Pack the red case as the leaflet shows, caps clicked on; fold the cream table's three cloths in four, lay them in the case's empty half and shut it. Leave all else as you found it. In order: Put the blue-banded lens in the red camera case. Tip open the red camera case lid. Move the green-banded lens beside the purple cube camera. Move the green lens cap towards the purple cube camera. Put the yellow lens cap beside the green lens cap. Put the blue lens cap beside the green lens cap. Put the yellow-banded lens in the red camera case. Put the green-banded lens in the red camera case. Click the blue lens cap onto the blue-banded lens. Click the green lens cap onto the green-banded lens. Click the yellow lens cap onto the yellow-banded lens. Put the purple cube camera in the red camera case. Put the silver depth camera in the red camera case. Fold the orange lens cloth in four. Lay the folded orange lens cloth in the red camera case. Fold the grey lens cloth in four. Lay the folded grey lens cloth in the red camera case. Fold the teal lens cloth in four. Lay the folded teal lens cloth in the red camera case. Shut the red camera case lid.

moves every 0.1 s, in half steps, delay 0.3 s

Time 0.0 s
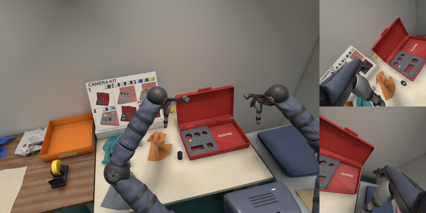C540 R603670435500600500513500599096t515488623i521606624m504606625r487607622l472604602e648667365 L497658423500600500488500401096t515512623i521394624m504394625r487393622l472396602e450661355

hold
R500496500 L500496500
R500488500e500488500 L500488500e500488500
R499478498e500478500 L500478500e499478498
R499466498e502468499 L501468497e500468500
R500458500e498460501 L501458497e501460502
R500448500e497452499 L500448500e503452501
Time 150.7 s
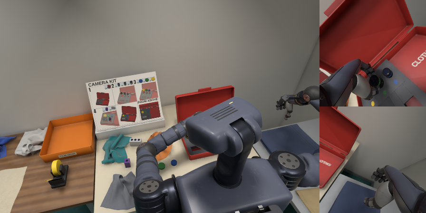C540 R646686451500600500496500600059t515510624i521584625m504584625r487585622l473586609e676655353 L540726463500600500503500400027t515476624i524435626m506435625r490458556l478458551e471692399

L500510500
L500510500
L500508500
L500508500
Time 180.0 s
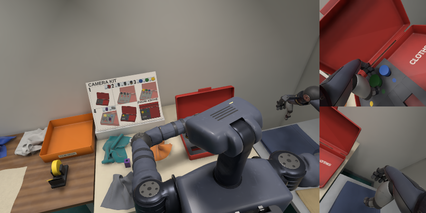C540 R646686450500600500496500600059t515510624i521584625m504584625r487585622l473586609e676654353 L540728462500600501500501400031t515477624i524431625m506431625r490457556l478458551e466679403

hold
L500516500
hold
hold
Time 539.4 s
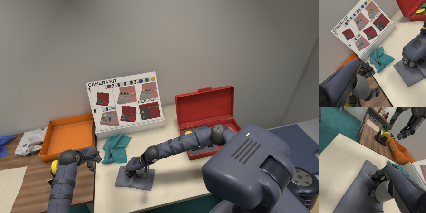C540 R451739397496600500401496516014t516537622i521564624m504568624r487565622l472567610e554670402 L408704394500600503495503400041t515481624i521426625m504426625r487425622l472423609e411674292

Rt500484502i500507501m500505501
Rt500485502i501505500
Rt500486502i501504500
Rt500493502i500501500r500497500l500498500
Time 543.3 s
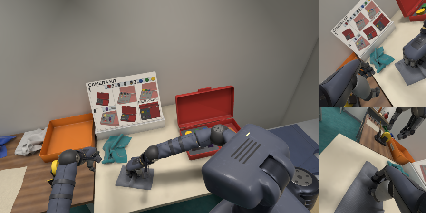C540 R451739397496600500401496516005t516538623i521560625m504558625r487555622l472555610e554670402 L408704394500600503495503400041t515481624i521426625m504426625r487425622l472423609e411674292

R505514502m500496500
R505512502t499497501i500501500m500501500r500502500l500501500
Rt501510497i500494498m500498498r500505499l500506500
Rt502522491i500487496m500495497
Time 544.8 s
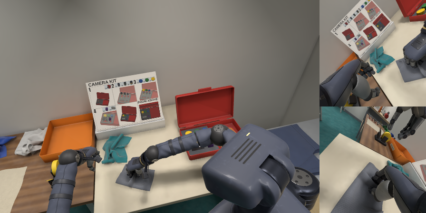C540 R451739397497600500401497516000t516541622i520558624m504553625r487551621l472553609e554670402 L408704394500600503495502400041t515481624i521426625m504426625r487425622l472423609e411674292

R501496502e500508500
R500488500e503510501
R500480500t504529486m501488495r500499500e505506502
R502474499e508506502
R502470499i499484493l500499500e508508502
R500466500t503529485i499483493r500499500e504500503
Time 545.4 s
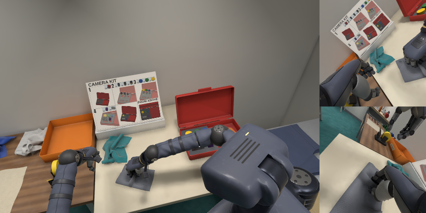C540 R451737397497600500401497516000t516541622i521558624m504554625r487552621l472553609e555671403 L408704394500600502495502400041t515481624i521426625m504426625r487425622l472423609e411674292

R498462501m499487494
R500462500
R500464500
R500466500t504530485i501482493r500499500l501499500
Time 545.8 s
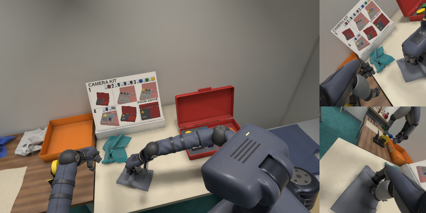C540 R451730397497600500401497516000t516541623i519558624m505554626r487551621l472552609e556671403 L408704394500600502495502400041t515481624i521426625m504426625r487425622l472423609e411674292

R500472500
R500484500
Rt504530484m503487494r500499500l500499500
hold
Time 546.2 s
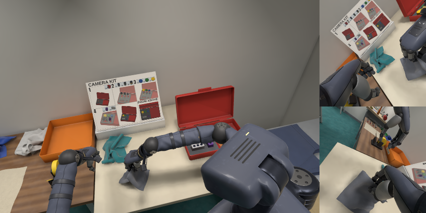C540 R451723397497600500401497516000t516541623i520559625m502553626r487550621l472552609e556668404 L408704394500600502495502400041t515481624i521426625m504426625r487425622l472423609e411674292

hold
hold
R505484502501502497500
R511468503
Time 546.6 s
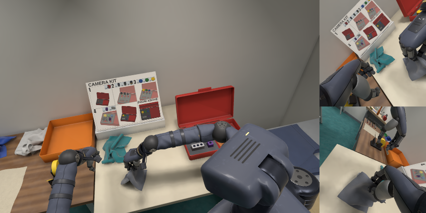C540 R451721397497600500401497516000t517541623i522558625m505554627r487549622l473551609e556667404 L408704394500600502495502400041t515481624i521426625m504426625r487425622l472423609e411674292

R515452503499504498500
R521444505499504498500
R523442506500504496500e517460511
R531446506500506496500m500486493e523460513
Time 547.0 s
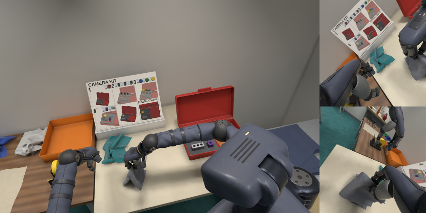C540 R453717398499600500401499517000t517541623i522558625m505554627r487549622l473551609e557664405 L408704394500600502495502400041t515481624i521426625m504426625r487425622l472423609e411674292

R540454508498508496500e534468516
R550464509498510496500
R558478510498512496500
R560490511498512496500i498482493
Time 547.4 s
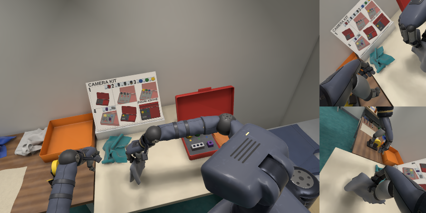C540 R458706399501600500402501520000t517541623i522558625m505554627r487549622l473551609e561658407 L408704394500600502495502400041t515481624i521426625m504426625r487425622l472423609e411674292

R562496510498512496500
R562496510500512496500
R562496510500512496500t503531484i499481492r500499500e554490512
R562496510498512496500e550488509
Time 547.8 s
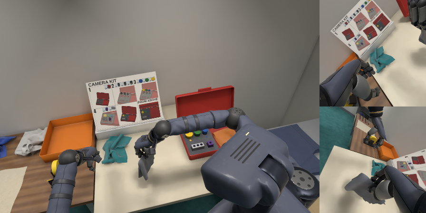C540 R470701401503600499404503529000t517541623i521558625m504553627r487549622l473551609e571654411 L408704394500600502495502400041t515481624i521426625m504426625r487425622l472423609e411674292

R564496509498512496500e557490508
R564496509498512496500l500499500e553494506
R562496510498512496500e556494504
R560496511498512496500 Le499498498
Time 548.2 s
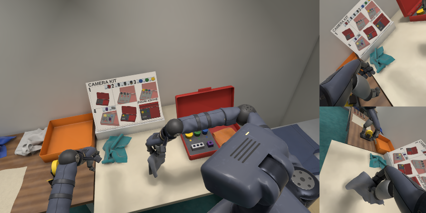C540 R485700403505600498408505538000t517543623i518559625m504553627r487548622l473551609e585652414 L408704394500600502495502400041t515481624i521426625m504426625r487425622l472423609e411674292

R562498510498512496500
R562494510500512496500
R564498509500512496500
R562496510499512498500
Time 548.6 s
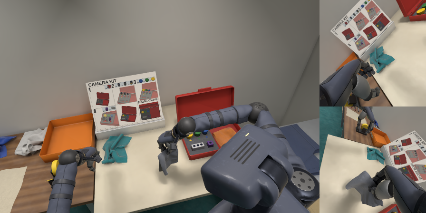C540 R498699405506600496412507546000t517543623i518559625m504553627r487548622l472550609e597651415 L408704394500600502495502400041t515481624i521426625m504426625r487425622l472423609e411674292

R562496510498512496500
R562496510498512496500
R564498509498514496500
R564500509498514496500
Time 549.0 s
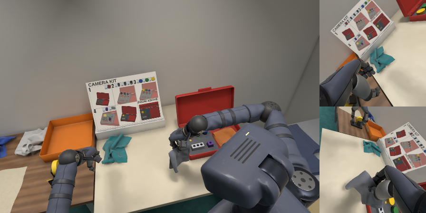C540 R512699407508600495416509554000t517543623i518559625m504553627r487548622l472550609e610651413 L408704394500600502495502400041t515481624i521426625m504426625r487425622l472423609e411674292

R564500509497516495500
R563502507495518496500
R561504508495518496500e550496480
R563506507494520497500e553492476
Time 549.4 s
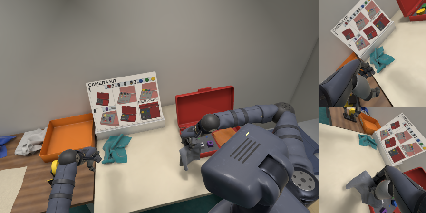C540 R526698409509599493423512562000t517543623i518559625m504553627r487548622l472550609e622651410 L408704394500600502495502400041t515481624i521426625m504426625r487425622l472423609e411674292

R563504507494520497500e552496474
R563504507494520494500e550504475
R562504505494520494500e548506474
R562506505495520496500e546504471
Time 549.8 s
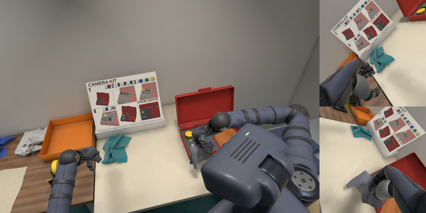C540 R539699410510599487433516572000t517543623i518559625m504553627r487548622l472550609e633650405 L408704394500600502495502400041t515481624i521426625m504426625r487425622l472423609e411674292

R563506507495520496500
R565506506493520495500
R563504507494520497500
R563506507495518496500
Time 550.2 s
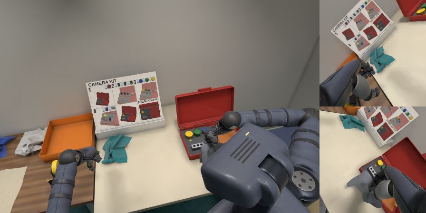C540 R551700411511598483443520580000t517543623i518559625m504553627r487548622l472550609e641651400 L408704394500600502495502400041t515481624i521426625m504426625r487425622l472423609e411674292

R563506507495518496500
R559504505495518496500
R538502502496512497500
hold
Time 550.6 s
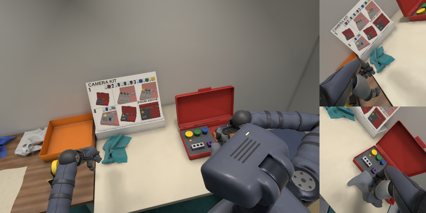C540 R565701413511597477456525586000t517543623i518559625m504553627r487548622l472550609e651652392 L408704394500600502495502400041t515481624i521426625m504426625r487425622l472423609e411674292

hold
hold
hold
hold
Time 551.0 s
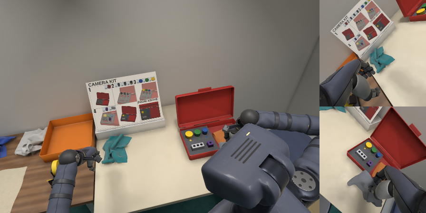C540 R573702413510596474464528589000t517543623i518559625m504553627r487548622l472550609e657653387 L408704394500600502495502400041t515481624i521426625m504426625r487425622l472423609e411674292

R527504504498508496500
R551510507495516496500
R560520506494518497500
R557530505492516498500 L502498499
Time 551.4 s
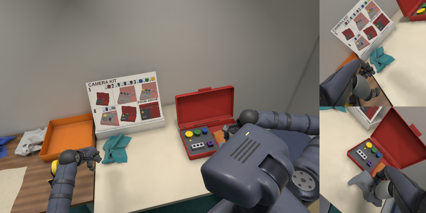C540 R573702413510596474464528589000t517543623i518559625m504553627r487548622l472550609e656653387 L408704394500600502495502400041t515481624i521426625m504426625r487425622l472423609e411674292

R550540505492512498500
R542542507492508498500
R532534505494506497500
R520526503496504497500
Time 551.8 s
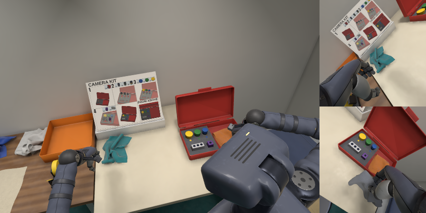C540 R584706414509594468476533591000t517543623i518559625m504553627r487548622l472550609e662655380 L408704394500600502495502400041t515481624i521426625m504426625r487425622l472423609e411674292

R508518507
R500514513500502500500
R495516521497502499500
R494520526
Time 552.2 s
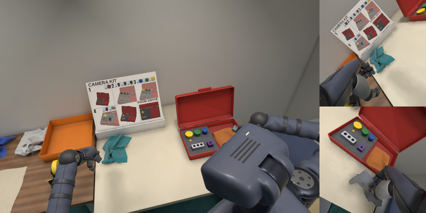C540 R592714415509592463481538590000t517543623i518559625m504553627r487548622l472550609e665656376 L408704394500600502495502400041t515481624i521426625m504426625r487425622l472423609e411674292

R494518531
R495514532
R493510533
R491508534503500501500
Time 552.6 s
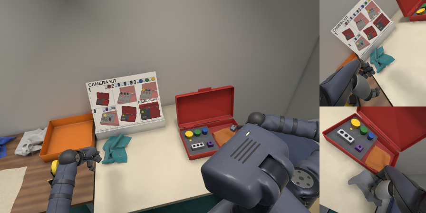C540 R591718420509592462482539590000t517543623i518559625m504553627r487548622l472550609e662657380 L408704394500600502495502400041t515481624i521426625m504426625r487425622l472423609e411674292

R493506533e487496518
R493506533e486492521
R492504536e484498517
R494504535e486506517
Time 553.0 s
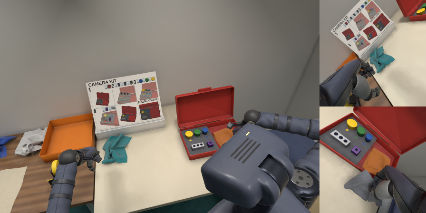C540 R589720428509592462482539590000t517543623i518559625m504553627r487548622l472550609e659657384 L408704394500600502495502400041t515481624i521426625m504426625r487425622l472423609e411674292

R493504533e484504517
R491504534e482498521
R492504536500500500500
R492504536
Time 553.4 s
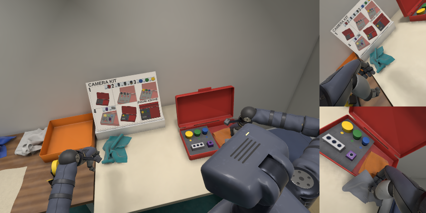C540 R588721435509592462482539590000t517543623i518559625m504553627r487548622l472550609e656657388 L408704394500600502495502400041t515481624i521426625m504426625r487425622l472423609e411674292

R494504535
R494504535497500499500
R493504533
R493504533
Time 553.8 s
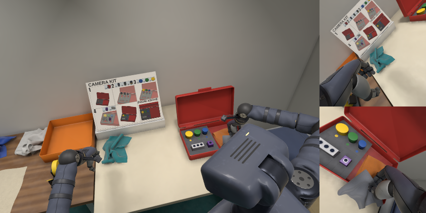C540 R586722443509592462481539590000t517544623i518559625m504553627r487548622l472550609e651657393 L408704394500600502495502400041t515481624i521426625m504426625r487425622l472423609e411674292

R492506536
R493506533
R493508533504500500500
R493510533508500502500
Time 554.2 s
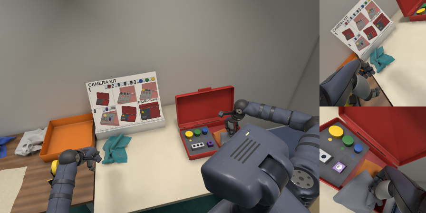C540 R585723450509591461482540590000t517544623i518559625m504553627r487548622l472550609e646658397 L408704394500600502495502400041t515481624i521426625m504426625r487425622l472423609e411674292

R494512531508500502500
R494512531510500502500
R493516529512500501500
R495518525513500502500
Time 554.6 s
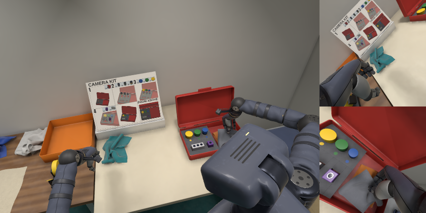C540 R583725458509593464481537591000t517544623i518559625m504553627r487548622l472550609e643659399 L408704394500600502495502400041t515481624i521426625m504426625r487425622l472423609e411674292

R496516518511500503500
R498510513
R499504507503500501500
hold
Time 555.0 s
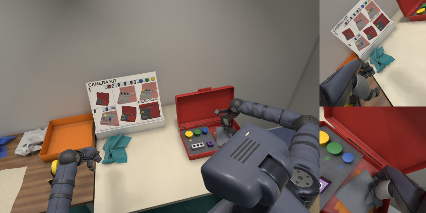C540 R582729463508595470480531593000t517544623i518559625m504553627r487548622l472550609e641660400 L408704394500600502495502400041t515481624i521426625m504426625r487425622l472423609e411674292

hold
hold
hold
Rt501519491i502487495m501493495r500505501l499505501
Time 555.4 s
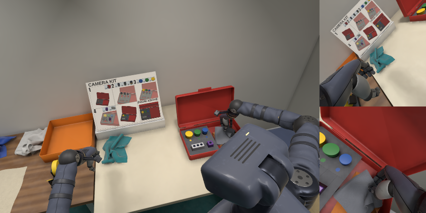C540 R582730465507596473480528594000t517544623i518559625m504553627r487548622l472550609e641661401 L408704394500600502495502400041t515481624i521426625m504426625r487425622l472423609e411674292

Rt499498499i503501499m500507498r500511501l498513501
Rt498480502i503511500m500520501r500521501l499521501
Rt497476502i502513500m500517499r500522501l500517500
Rt498478502i501512500m500513499r500514499l501508499
Rt499491500i500505500m500504498l502506498
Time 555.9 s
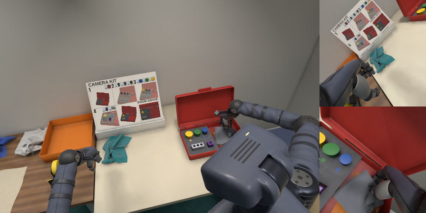C540 R582730465507596473480528594006t517540622i520562625m504560626r487559623l471562611e641661401 L408704394500600502495502400041t515481624i521426625m504426625r487425622l472423609e411674292

Rt500498500i500501500
Rt500501500i500499500
hold
hold
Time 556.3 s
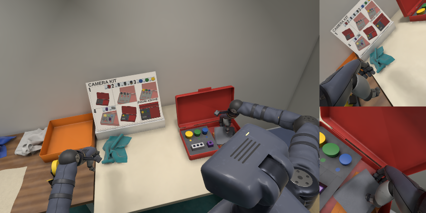C540 R582730465507596473480528594037t515520624i521573625m504573625r487573622l473573609e641661401 L408704394500600502495502400041t515481624i521426625m504426625r487425622l472423609e411674292

hold
R500492500503500501500
R500484500505500502500
R500476500508500502500
R500472500508500502500
R500470500508500502500e511484494
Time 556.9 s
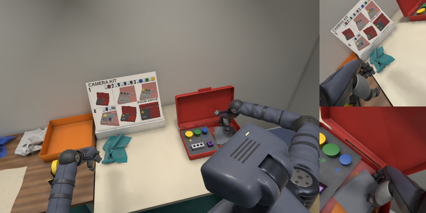C540 R582728465506597475480526594036t515521624i521572625m504573625r487573622l473575609e642661400 L408704394500600502495502400041t515481624i521426625m504426625r487425622l472423609e411674292

R500472500508500502500
R500472500508500502500
R501472502508500502500
R500478500508500502500
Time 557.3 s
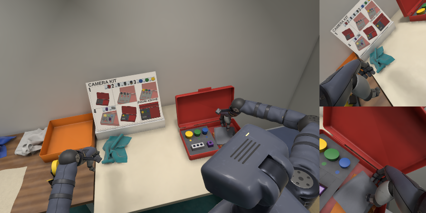C540 R581722466505598481480520596036t515521624i521572625m504573625r487573622l473575609e644658398 L408704394500600502495502400041t515481624i521426625m504426625r487425622l472423609e411674292

R500486500
R500492500
hold
hold
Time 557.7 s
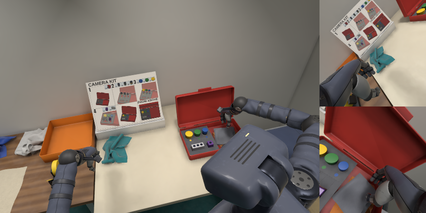C540 R581718466503599486479514597036t515521624i521572625m504573625r487573622l473575609e646657397 L408704394500600502495502400041t515481624i521426625m504426625r487425622l472423609e411674292

hold
R496488488502502504500 L506504508500498500500
R492476477506504506500t500499500i500501500m500501500r500501500l500501500 L512510518500496500500
R489464467507504510500 L519514526500494500500
R485456460509504513500r500501500l500502500 L521516530501492502500t500499500r500501500
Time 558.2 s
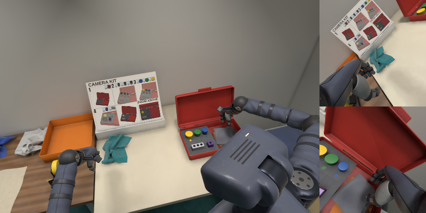C540 R581717466503599486480514597036t515521624i521572625m504573625r487573622l473575609e647657396 L408704394500600502495502400041t515481624i521426625m504426625r487425622l472423609e411675293

R483454455509506513500i500501500 L523518531501492502500
R478456455508508514500t500499500i500501500m500501500r500501500 L523520531500492500500
R473460458506508515500 L522520533500492500500
R468464461505508518500 L522520533500492500500
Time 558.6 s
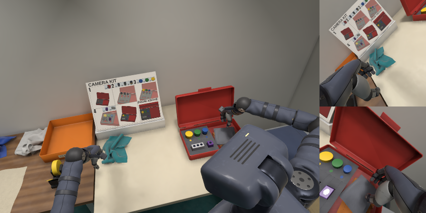C540 R579710460496600492482508598038t515520624i521573625m504574625r487574622l473576609e651656392 L412707399500600502499502400040t515481624i521426625m504426625r487425622l472423609e412676297

R463470461502508521500 L522518533500492500500
R457476462501508522500 L524518532501494502500
R452482465499510523500 L524520532503494501500m500501500
R448484467498510526500e494494506 L522520533502492499500
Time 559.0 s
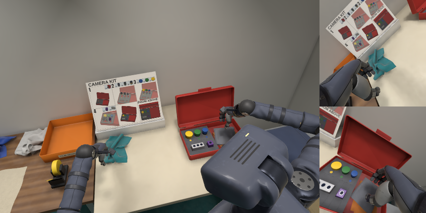C540 R572701451484599498487500599039t515520624i521574625m504574625r487575622l473577609e655655389 L416711406500600502505502400040t515480624i521426625m504426625r487426622l472423609e414679303

R449486468498510526500 L521520532500492500500
R449486468497510524500 L524518532501492502500
R449488468499510523500 L524520532500492500500
R449488468500510525500 L522518533500492500500l500501500
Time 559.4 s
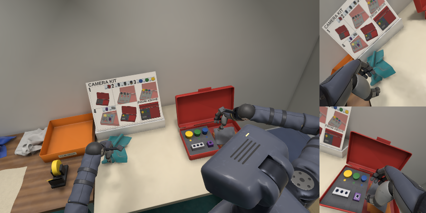C540 R560696442464593500496498600039t515520624i521574625m504574625r487575622l473577609e655655389 L422715414499600503511503401039t515480624i521426625m504426625r487426622l472423609e417682311

R447490469500510525500 L521520532500492500500i500501500
R450492470500510525500 L523520531503492501500
R451494472501512527500 L521524530503492501500
R452498474503512526500 L519530526500494500500
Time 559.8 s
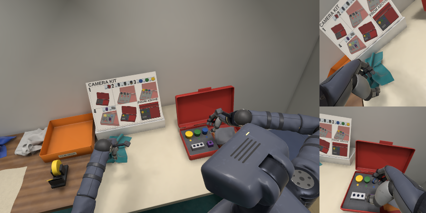C540 R549693435448585503503499600039t515519624i521574625m504574625r487575622l473577609e651656392 L427720421499600503517503401039t515480624i521426625m504426625r487426622l472424609e421685318

R451500476504512525500e470512525 L513536520500496500500
R453502480504512525500e466516525 L508540511
R453502480504512525500 L502542504
R455502479504512525500 L500542500
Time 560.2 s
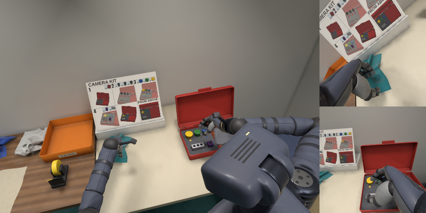C540 R539692430435576508511499599039t515519624i521574625m504574625r487575622l473577609e648659396 L431725427499600503521503402039t515480624i521427625m504427625r487426622l472424609e424687323

R455502479504512525500 L500534500
R456504481503512523500 L500522500
R465502485503510519500 L502510499
R476500490502506512500
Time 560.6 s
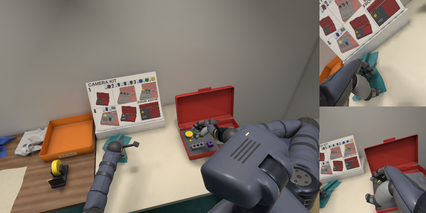C540 R527692426422560518521499598039t515519624i521574625m504574625r487575622l473577609e637666402 L432735428499600503522503403039t515480624i521427625m504427625r487426622l472424609e427692324

R488500495501502506500 L500498500
R496500497
hold
hold
